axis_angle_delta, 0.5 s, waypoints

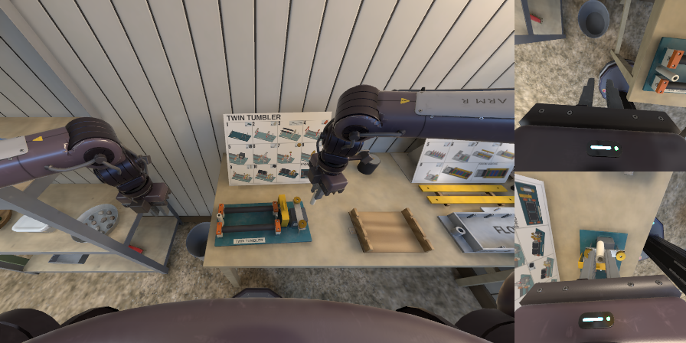R 421 -183 180, 0 -1 -100, -98 -22 0, 15. L 380 302 136, 0 -1 -100, 5 -100 1, 20. Base. Head 0 50. Camera 132 1 626, 64 0 -77, 0 -100 0

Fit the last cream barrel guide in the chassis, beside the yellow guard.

right position: -1.6 10.7 -1.5; rotation: 0.06 0.01 -1.00 9.1; gripper: 0.0
left position: 0.0 0.1 0.0
base: 0.0 0.0 0.0
head: 0.1 0.0
